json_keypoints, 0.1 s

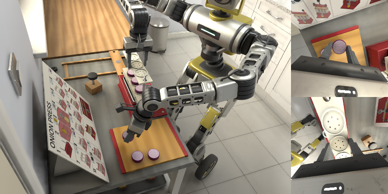R 409 -126 214, 0 0 -100, 91 -41 0, 57. L 612 66 87, 20 -28 -94, -81 -59 0, 43. Base. Camera 990 495 801, -54 -51 -67, -73 68 6
{"right": {"points": [408.3, -126.4, 333.9, 373.6, -110.5, 213.8, 444.2, -142.1, 214.1]}, "left": {"points": [588.1, 99.1, 199.7, 586.6, 47.1, 87.0, 637.9, 84.4, 87.0]}, "base": [0.0, 0.0, 0.000]}

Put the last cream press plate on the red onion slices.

{"right": {"points": [408.3, -126.3, 327.9, 375.9, -111.6, 207.8, 441.9, -141.1, 208.1]}, "left": {"points": [588.0, 99.0, 199.9, 587.3, 47.7, 87.1, 637.0, 83.8, 87.1]}}
